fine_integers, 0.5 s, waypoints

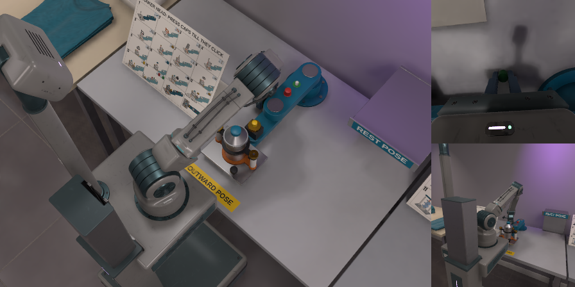R 580 37 15, 0 -1 -100, 100 1 0, 21. Base. Camera -212 -521 1555, 32 33 -89, 68 -73 -3
58025,3749,1480,22128,22271,-120,2101,0,0,0

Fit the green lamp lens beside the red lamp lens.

59841,2267,15815,23664,20641,-117,0,10,0,5
